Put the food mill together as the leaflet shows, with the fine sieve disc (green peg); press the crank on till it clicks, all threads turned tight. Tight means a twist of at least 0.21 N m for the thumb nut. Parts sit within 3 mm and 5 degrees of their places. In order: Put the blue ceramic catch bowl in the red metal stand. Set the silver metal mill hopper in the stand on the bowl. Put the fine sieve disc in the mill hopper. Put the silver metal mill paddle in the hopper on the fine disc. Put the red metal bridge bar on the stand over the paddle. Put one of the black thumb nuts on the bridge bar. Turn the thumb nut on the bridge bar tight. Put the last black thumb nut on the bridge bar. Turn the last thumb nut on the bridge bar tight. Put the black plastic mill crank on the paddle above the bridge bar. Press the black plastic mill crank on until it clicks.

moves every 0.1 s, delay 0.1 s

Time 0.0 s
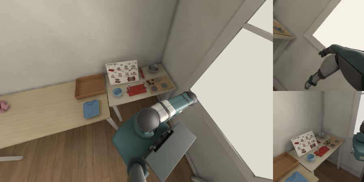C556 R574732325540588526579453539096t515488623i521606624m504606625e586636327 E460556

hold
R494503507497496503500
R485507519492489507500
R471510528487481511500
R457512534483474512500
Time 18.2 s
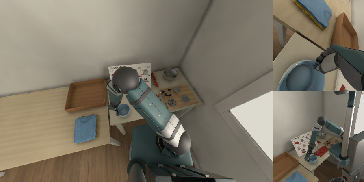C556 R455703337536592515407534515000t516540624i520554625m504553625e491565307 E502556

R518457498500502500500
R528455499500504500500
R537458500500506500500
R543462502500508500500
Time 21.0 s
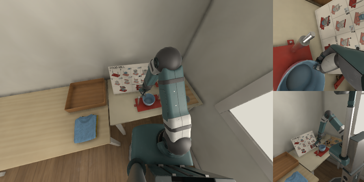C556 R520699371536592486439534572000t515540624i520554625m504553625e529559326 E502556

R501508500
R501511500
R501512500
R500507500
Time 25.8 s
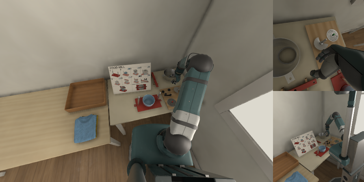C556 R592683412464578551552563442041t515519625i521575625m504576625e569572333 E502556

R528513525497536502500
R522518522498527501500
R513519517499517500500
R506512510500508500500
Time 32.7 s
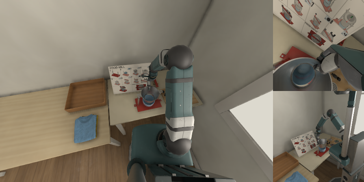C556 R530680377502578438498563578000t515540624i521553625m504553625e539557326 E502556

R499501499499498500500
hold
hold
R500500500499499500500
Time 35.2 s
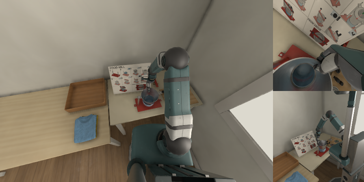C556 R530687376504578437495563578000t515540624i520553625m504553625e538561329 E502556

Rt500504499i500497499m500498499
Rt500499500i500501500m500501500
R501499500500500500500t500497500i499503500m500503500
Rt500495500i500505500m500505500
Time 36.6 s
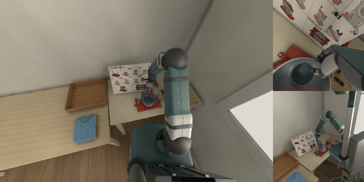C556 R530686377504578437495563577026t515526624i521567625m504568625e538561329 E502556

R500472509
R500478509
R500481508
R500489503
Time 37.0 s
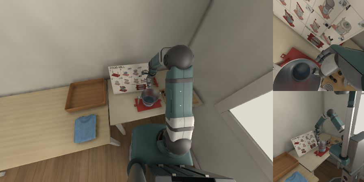C556 R529674381504578437495563578026t515526624i521567625m504568625e538556325 E502556

R500496501
hold
hold
R516499493502508500500
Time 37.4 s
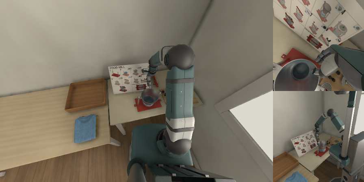C556 R529671382504578437495563578026t515526624i521567625m504568625e538555324 E502556

R534497485504516500500
R550496477506523500500
R559496473507527500500
R562497471507530500500
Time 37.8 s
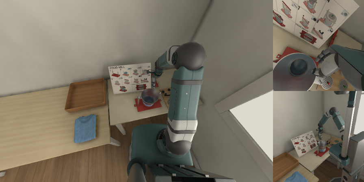C556 R541670376491581442512559580026t515526624i521567625m504568625e545550318 E502556

R563497469507532500500
R563498468508533500500
R563498468508533499500
R563499467507533499500
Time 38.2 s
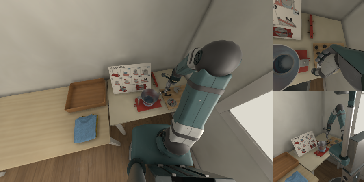C556 R567669364468587462549550572026t515526624i521567625m504568625e556542306 E502556

R563499466507533499500
R563500466507533499500
R563500465508533499500
R563500464508533498500
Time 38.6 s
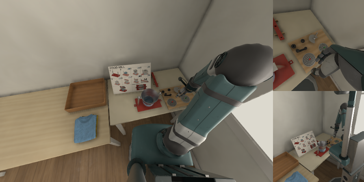C556 R592668351457590491579543544026t515526624i521567625m504568625e564539295 E502556

R562500464508532498500
R561501464507530498500
R562501463507529497500
R562501463508529497500
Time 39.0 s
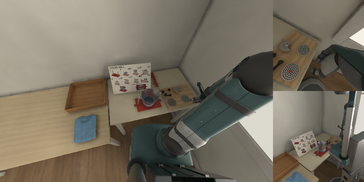C556 R621668337463590525593537502026t515526624i521567625m504568625e574540287 E502556

R561501464508528496500
R560501465507526496500
R560501465507524496500
R560501465507523496500
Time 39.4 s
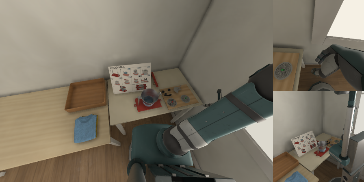C556 R643669325480587544590535473026t515526624i521567625m504568625e581542284 E502556

R558500467507522496500
R549500472506518496500
R537500479504512496500
R521500487502506498500
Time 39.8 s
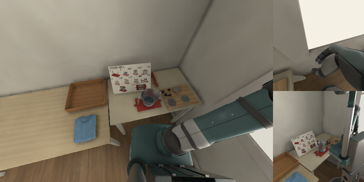C556 R667668313500583556579535450026t515526624i521567625m504568625e591547280 E502556

R508500494501503499500
hold
hold
hold
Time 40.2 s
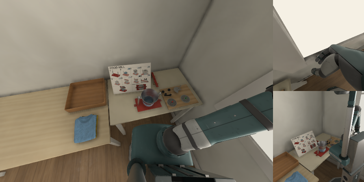C556 R673668310505581558577534446026t515526624i521567625m504568625e593548279 E502556

hold
B497500500
B490500500
B479500500
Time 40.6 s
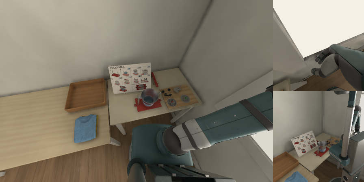C556 R673668310505581558577534446026t515526624i521567625m504568625e593548278 E502556

B468500500
B458500500
B450500500
B443500500
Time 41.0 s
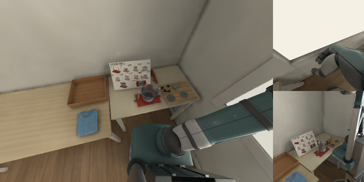C556 R673668310505581558577534446026t515526624i521567625m504568625e593548281 E502556

B437500500
B434500500
B433500500
B434500500
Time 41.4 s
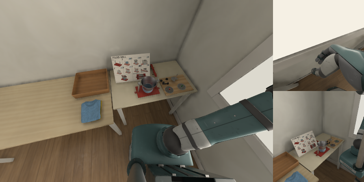C556 R673668310505581558577534446026t515526624i521567625m504568625e593548282 E502556

B436500500
B441500500
B448500500
B456500500
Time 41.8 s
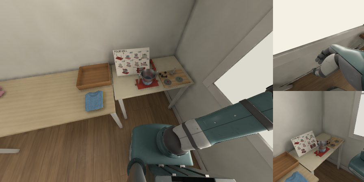C556 R673668310505581558577534446026t515526624i521567625m504568625e593548282 E502556

B465500500
B475500500
B486500500
B498500502
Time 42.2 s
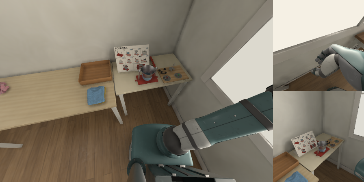C556 R673668310505581558577534446026t515526624i521567625m504568625e593548280 E502556

B511500511
B523500526
B535501541
R499500502 B545502554
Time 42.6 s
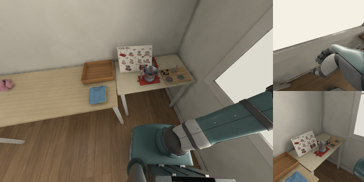C556 R673668310505581558577534446026t515526624i521567625m504568625e593548277 E502556

R499500502 B553503563
B558504568
B562504572
B562504572
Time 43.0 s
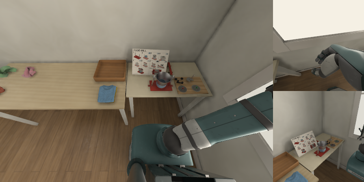C556 R672668310505581558577534446026t515526624i521567625m504568625e593548274 E502556

R499500501 B559504569
R499500500500499500500 B554503564
B547503554
R500499499500500500500 B538502544
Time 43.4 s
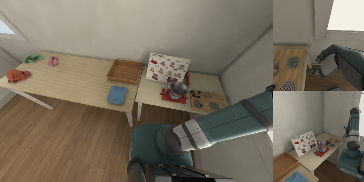C556 R672669310504582558577534446026t515526624i521567625m504568625e593548275 E502556

R500499498 B527501530
B514501515
R500499497
hold
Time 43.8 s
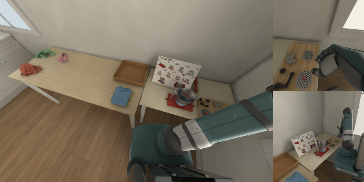C556 R673668310504582558577534446026t515526624i521567625m504568625e593548278 E502556

R500500500
hold
hold
hold
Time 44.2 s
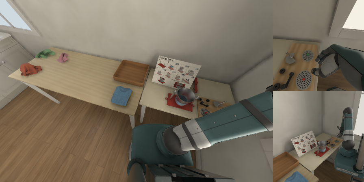C556 R673668310504582558577534446026t515526624i521567625m504568625e593548278 E502556

hold
Rt500499501i500502501m500499500 B500500500
Rt500491502i500512502m500492496
Rt500478502i497525502m501479477
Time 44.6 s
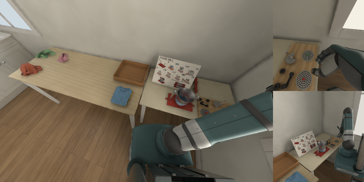C556 R673668310504581558577534446027t515525625i521568626m504567625e593548278 E502556

Rt500468499i495531498m502478461
Rt500471497i495526496m501487459
Ri498515497m500496475
Ri499506498m501500489
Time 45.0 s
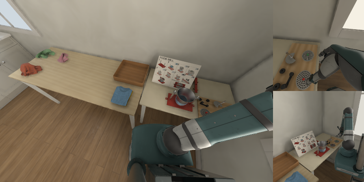C556 R673668310504581558577534446066t515493624i516603625m506544582e593548279 E502556

Rm501500495
hold
hold
R510508502498496498500t500511501i499489500
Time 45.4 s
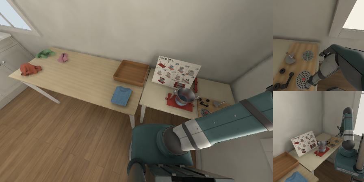C556 R673668310504581558577534446069t515488623i516602625m507544575e593548279 E502556

R521517504495491496500
R532526506492486494500t500514501i500490500
R537532506489482492500t500512500i500490500
R540534507488479490500t500512500i500488500
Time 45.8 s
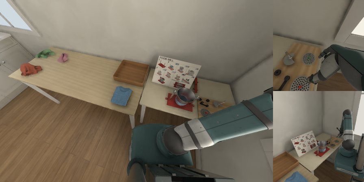C556 R683677312501586551587524457050t515502625i515590625m507544574e601555280 E502556

R540535507487479490500t500511500i500489500
R538536508487480490500t500511500i500489500
R534535509489483491500t500510500i500489500
R524531509492488494500t500509500i500494500
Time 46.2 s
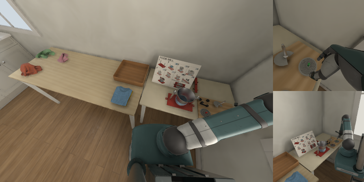C556 R699693315500594533598506482029t515516625i515575626m507544574e614572284 E502556

R514525507495492496500t500501500
R507514504t501504499i501492499m500500499
Rt500504500i500497500m499500500
R500500500i500499500
